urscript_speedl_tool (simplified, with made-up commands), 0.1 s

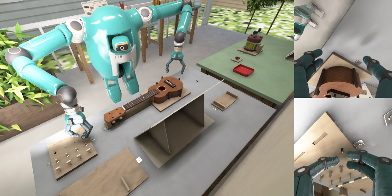R -347 614 387, 2 96 -28, 100 -1 4, 13, tips 0 -16 129, 12 14 131, -12 14 130. L 191 587 917, -8 96 -27, 95 0 -30, 89, tips 0 54 145, 12 -53 147, -12 -53 147. Base. Camera 646, -2 68 73, 100 3 0

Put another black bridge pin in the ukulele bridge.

right: speedl(in_tool([0.000, 0.000, 0.000, 0.00, 0.00, 0.00]), a=5)
right: rq_move(229)
right: set_thumb([0.000, 0.000, 0.000])
right: set_index([0.000, 0.000, 0.000])
right: set_middle([0.000, 0.000, 0.000])
left: speedl(in_tool([0.000, 0.000, 0.000, 0.00, 0.00, 0.00]), a=5)
left: rq_move(74)
left: set_thumb([0.000, 0.000, 0.000])
left: set_index([0.000, 0.000, 0.000])
left: set_middle([0.000, 0.000, 0.000])
set_base([0.000, 0.000, 0.00])
